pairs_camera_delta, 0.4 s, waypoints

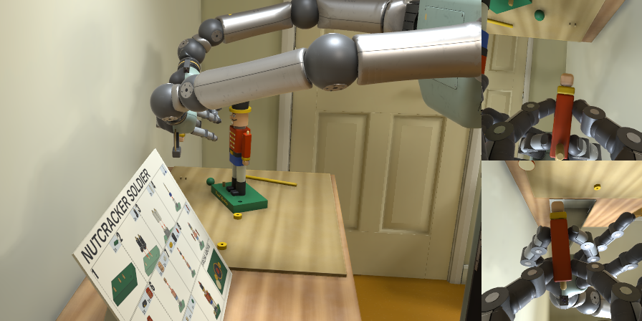R -144 -122 1395, -4 75 -66, 100 7 2, 11, tips 0 -15 144, 23 88 140, 0 14 146, -23 88 141. L -145 -82 1391, 2 16 99, -100 -4 2, 13, tips 0 19 145, 23 -80 144, 0 -12 146, -23 -80 143. Base. Camera 590, 2 -95 -32

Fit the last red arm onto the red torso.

R: position x=+0 y=+0 z=+0 grip=-11 thumb thumb_x=+0 thumb_y=+26 thumb_z=-14 index index_x=+0 index_y=-7 index_z=+4 middle middle_x=+0 middle_y=-40 middle_z=-27 ring ring_x=+0 ring_y=+1 ring_z=-1 | L: position x=+0 y=+0 z=+0 grip=+3 thumb thumb_x=+0 thumb_y=+1 thumb_z=+0 index index_x=+0 index_y=+0 index_z=+0 middle middle_x=+0 middle_y=-1 middle_z=+0 ring ring_x=+0 ring_y=+0 ring_z=+1 | base forward=+0 left=+0 turn_left=+0.0
